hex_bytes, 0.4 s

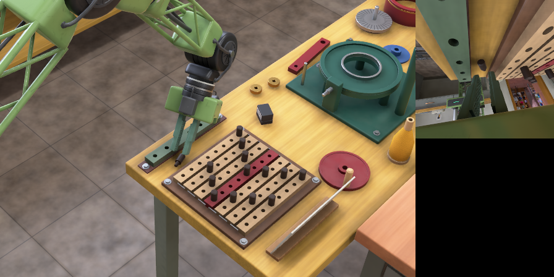R -24 1104 1047, -26 76 -59, 91 0 -41, 17. Camera 1134, 3 71 70, 100 -4 0

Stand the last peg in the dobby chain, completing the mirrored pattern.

841807885800800800D62
